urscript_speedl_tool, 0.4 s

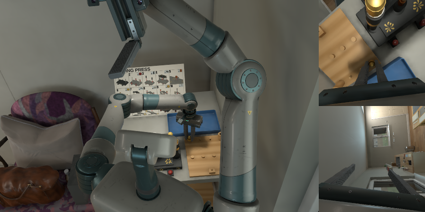R -106 216 422, -15 -9 -98, 22 97 -12, 128. L 73 1219 1114, 0 100 0, -90 0 43, 23. Base. Camera 2119, -5 66 75, 100 7 0

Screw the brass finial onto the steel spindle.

speedl(in_tool([0.000, 0.000, 0.000, 0.00, 0.00, 0.00]), a=5) # right
rq_move(0) # right
speedl(in_tool([0.071, 0.051, -0.192, 0.01, -0.01, -1.14]), a=5) # left
rq_move(255) # left
set_base([0.000, 0.000, 0.000])
